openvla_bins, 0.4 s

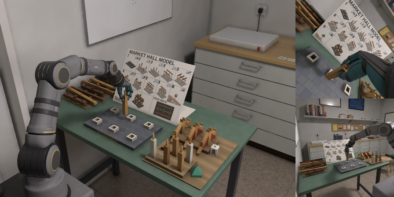R -108 -1 1391, 0 88 47, 62 -37 69, 14, tips 13 28 104, 18 54 105, 3 54 105. Base. Camera 803, 0 -88 -48

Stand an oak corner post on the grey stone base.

96 111 166 128 128 128 0 128 128 128 128 128 128 128 128 128 128 128 128
